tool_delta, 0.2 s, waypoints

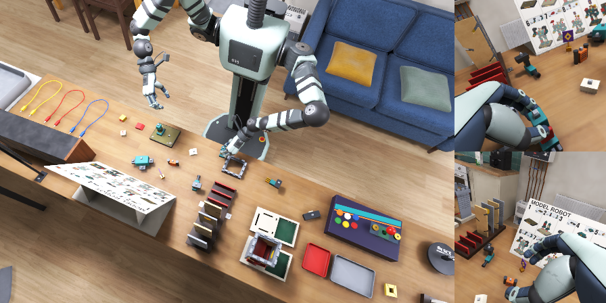R -202 835 632, 54 82 -21, -38 1 -93, 45, tips 13 10 104, 20 68 105, 5 68 105, -8 34 55. L 50 1093 557, -48 86 18, 35 0 94, 17, tips 14 -24 104, 19 -53 105, 5 -53 105, -8 -34 53. Base. Camera 1154, 5 89 45, 100 -6 0

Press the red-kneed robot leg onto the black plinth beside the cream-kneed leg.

R500500500500500500501t500500500m500500500r500500500 L509500487500500500486t501483495i499510497m500509497r500500498 B500500500
